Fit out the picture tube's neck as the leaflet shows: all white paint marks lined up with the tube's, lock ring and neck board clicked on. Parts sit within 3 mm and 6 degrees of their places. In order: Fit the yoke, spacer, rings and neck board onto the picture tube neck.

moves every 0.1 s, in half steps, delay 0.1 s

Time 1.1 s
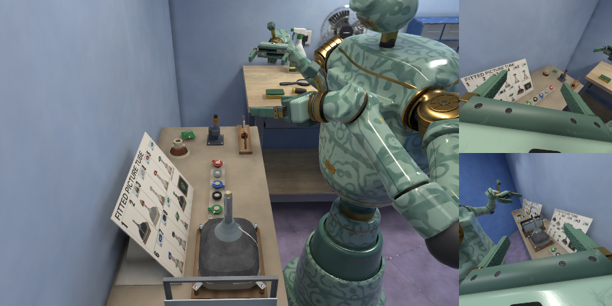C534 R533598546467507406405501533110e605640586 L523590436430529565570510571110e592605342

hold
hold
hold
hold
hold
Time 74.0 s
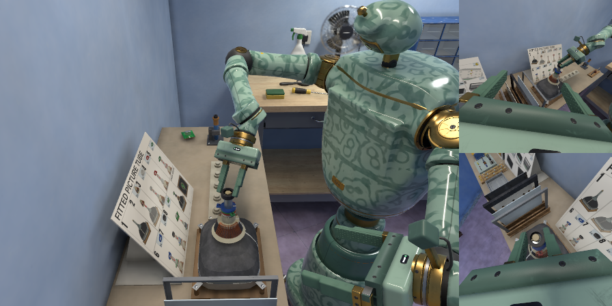C534 R498642412473570434407500537032e507591520 L534604336423531556561508579110e600637351

hold
hold
R502508501
R502520501
R500530500
R500536500
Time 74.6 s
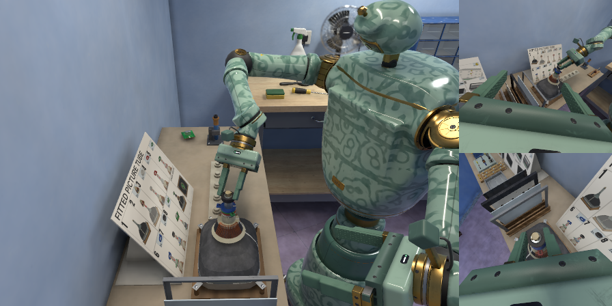C534 R498645412473570434407500537032e506593519 L534604336423531556561508579110e600637351

R502534501
R502526501
R501520503
R501526503
hold
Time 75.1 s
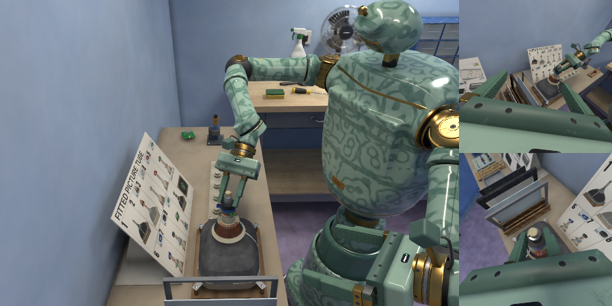C534 R498650412473568432407499537032e506597519 L534604336423531556561508579110e600637351

hold
R500518500
R500510500
R500502500e501486494
R500494500e501484494
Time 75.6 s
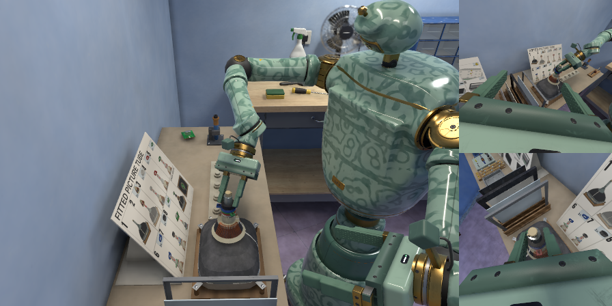C534 R498650412473570433407500537032e506596519 L534604336423531556561508579110e600637351

R500492500
hold
hold
hold
hold
R500492500502500501540
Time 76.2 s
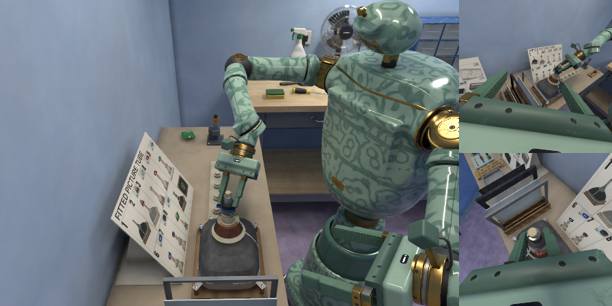C534 R498650412474570434407500537032e506595519 L534604336423531556561508579110e600637351

R500492500502500501540
R502496501500500500540
R501500503500500500514
R501500503
hold
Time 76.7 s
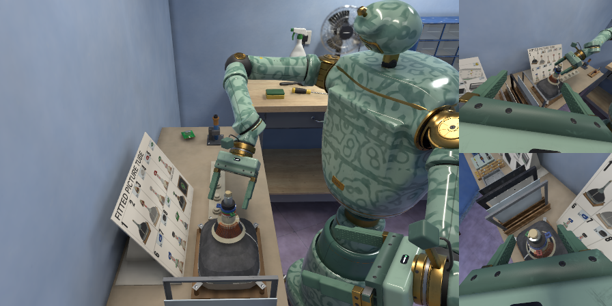C534 R498649412473570434407500537085e506594519 L534604336423531556561508579110e600637351

hold
hold
R504490512
R506480529
R502474559500504500500
R494474587501510498500
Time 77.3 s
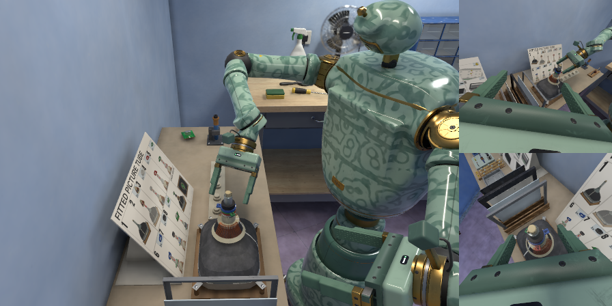C534 R499646418472570434408500538085e506592525 L534604335423531556561508579110e600637351

R485480603501522498500
R478492606503532499500e512488582
R474500606504538498500e515488572
R471504606504540498500e518492571
R468508607504540498500e520498568
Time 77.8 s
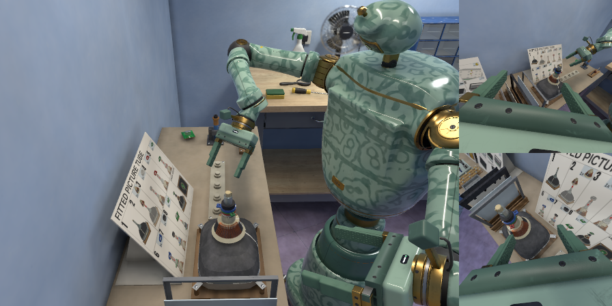C534 R493644445457572445422500562085e510590546 L534604335423531556561508579110e600637351

R468512607504540498500e522498565
R468514607505540496500
R467514606503540495500
R467516606502540497500
R468518607504540498500
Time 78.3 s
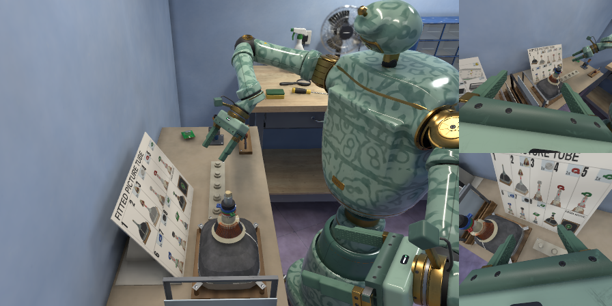C534 R484647473443574465448501585085e516592563 L534604336423531556561508579110e600637351

R468520607504540498500e531508554
R467522606503540495500e532508547
R467522606502540497500e534512548
R468520607502540497500e532510540
R471526606502540497500
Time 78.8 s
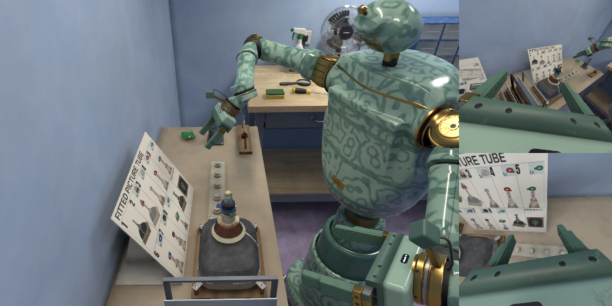C534 R476653501437577487481501598085e525595576 L534604336423531556561508579110e600637351

R468524604502540497500
R469524605500540496500
R472524605500540496500
R471526602500540496500
R472528600500540496500
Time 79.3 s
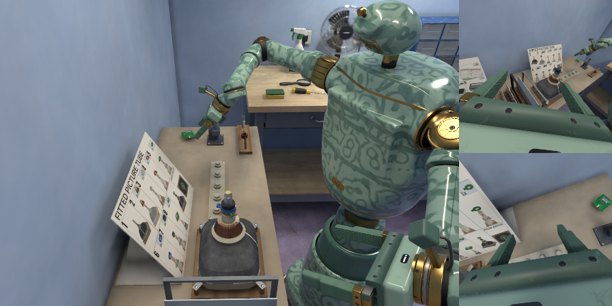C534 R467660527440579510517501599085e533599584 L534604336423531556561508579110e600637350

R472528600499540497500e517504515
R474528601501538498500e513502510
R474528601501538498500e509502508
R475530599499538497500
R472530597499540497500
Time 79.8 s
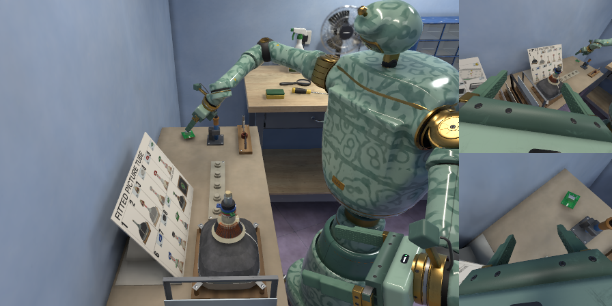C534 R460668554449581529550500587085e536601587 L534604336423531556561508579110e600637351

R474532597499540497500
R475534595498538496500
R477536596497538498500
R477538593498538499500
R478542592498538499500
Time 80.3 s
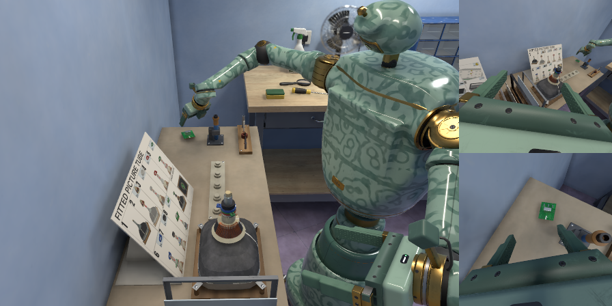C534 R453678579465583543577500563085e532603584 L534604336423531556561508579110e600637351

R479546585498538499500
R482552580498536499500
R484556565497530501500
R487556548497524501500
R493546526
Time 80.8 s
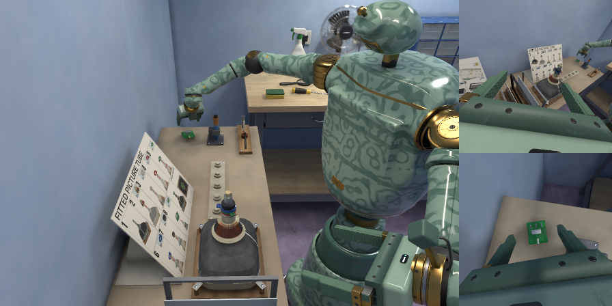C534 R448692599480585549593500537085e523612573 L534604336423531556561508579110e600637351

R497530510
R499514502
hold
hold
hold
hold
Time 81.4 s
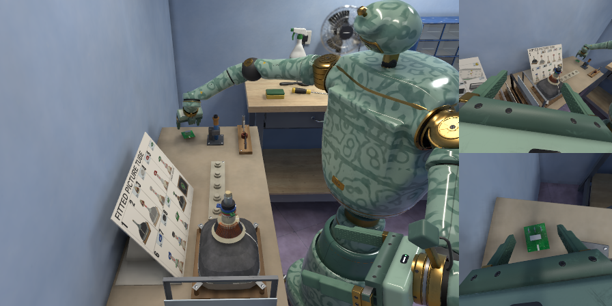C534 R448696600481585549593500536085e522615571 L534604336423531556561508579110e600637351

R498508499500502500500
R496518495
R496530495
R498534496502500501500
R498530499
R500522500
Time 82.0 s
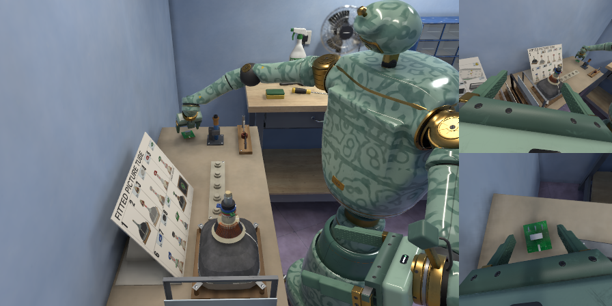C534 R447703599481585550594500535085e520621565 L534604336423531556561508579110e600637351

R501510498
hold
R500498500
hold
R500500500500500500460
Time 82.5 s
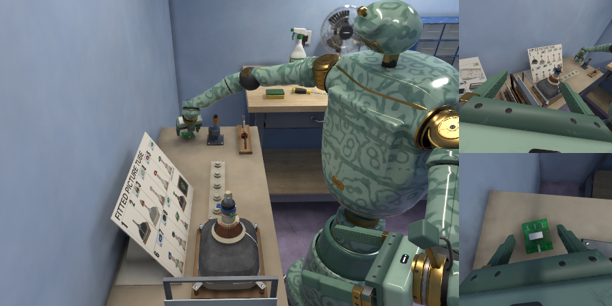C534 R447705599481585550594500535085e519622564 L534604336423531556561508579110e600637351

R500500500500500500460
R500500500500500500460
R502498501500500500460
R502498501500500500460
hold
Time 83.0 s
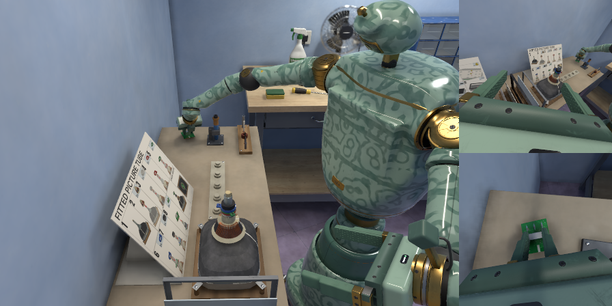C534 R447705599481585550594500535025e519622564 L534604336423531556561508579110e600637351

R500496500
R501484498
R502468497
R503440490500494500500e511444539
R506416483498488499500e520428552
R511404469498486499500
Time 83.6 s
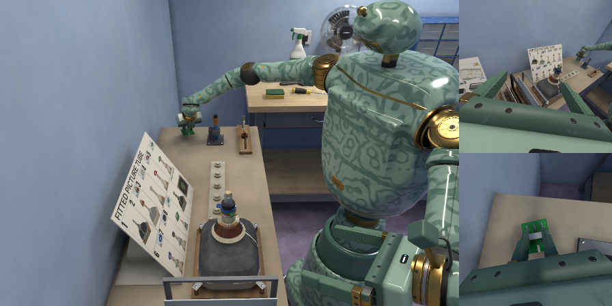C534 R447696597479584550593500538025e522611572 L534604336423531556561508579110e600637351

R517402456499484497500
R520408444501482498500
R520412435500482500500
R522418429498482499500
R526424422499482497500
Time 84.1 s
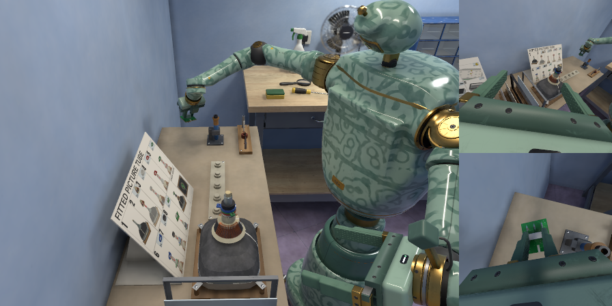C534 R451671584472584545585501552025e532600583 L534604336423531556561508579110e600637351

R527432416501482498500
R529436413500482500500
R530440408498482499500
R531444406499482497500
R531450402501482498500e484474484 Le498500499
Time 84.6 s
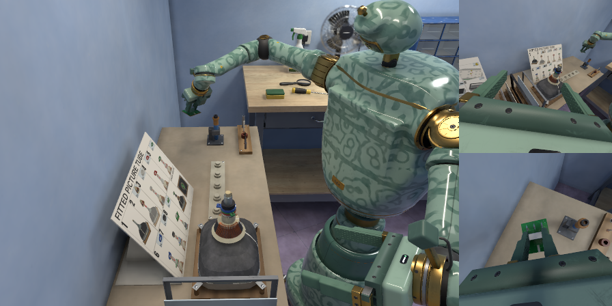C534 R459654562465585540575501566025e534596585 L534604336423531556561508579110e600637351

R532454400500482500500e480472479
R533456399498482499500e478472475
R533460399499482497500e471470466
R534464397501482498500
R535468395500482500500
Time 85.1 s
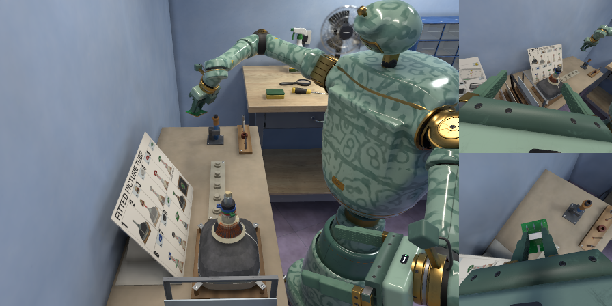C534 R468642536459585534564500577025e527588577 L534604336423531556561508579110e600637351

R536470393498482499500
R536472393498480499500
R536476393498480499500
R536478393500482500500
R537480392498482499500
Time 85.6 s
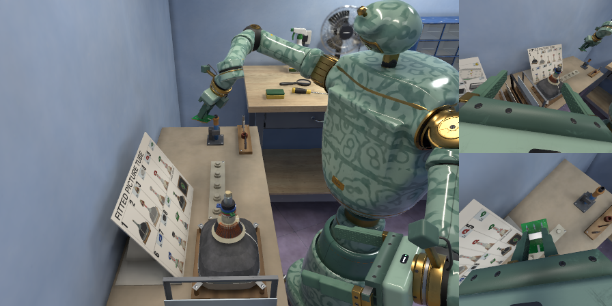C534 R477635508454585527550500587025e518581562 L534604336423531556561508579110e600637351

R538482390498480499500
R537484392498480499500e475474413
R537486392500480500500
R537488392500482500500
R540492391498482499500
